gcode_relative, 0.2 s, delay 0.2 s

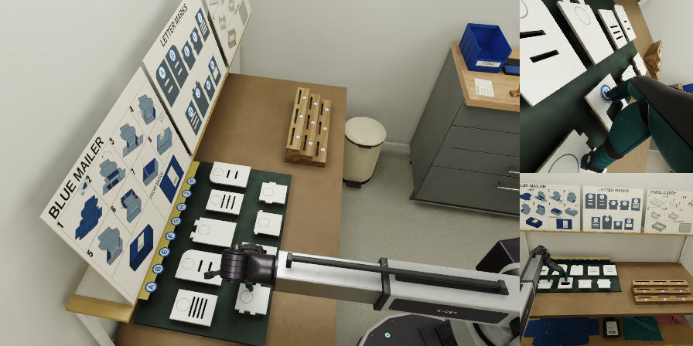R 665 -300 51, -26 12 -96, -19 -98 -7, 93, tips 15 -10 122, 23 104 119, 6 106 122, -9 31 78, -18 32 71. Base. Camera 774 271 1139, -14 -65 -75, -98 18 3

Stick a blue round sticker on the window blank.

G91 G1 X-0.7 Y0.0 Z2.5 A-0.3 B-3.8 C-0.1 S93.1
